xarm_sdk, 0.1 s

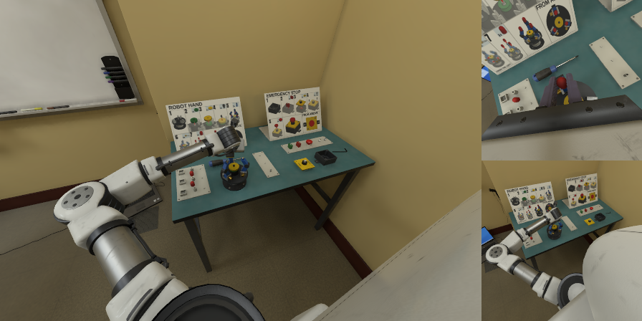R 787 -250 1019, 64 -29 -71, -41 -91 0, 19. Base. Head -26 41. Camera 246 -37 1455, 68 -33 -65, -44 -90 0
arm.set_servo_cartesian([787.4, -250.2, 1019.3, -179.8, -44.4, -24.5])
arm.set_gripper_position(145)
base.move(0.0, 0.0, 0.0)
head.move(-25.8, 40.8)

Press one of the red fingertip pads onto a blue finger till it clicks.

arm.set_servo_cartesian([787.4, -250.2, 1018.5, -179.8, -44.4, -24.4])
arm.set_gripper_position(230)
head.move(-25.7, 40.8)
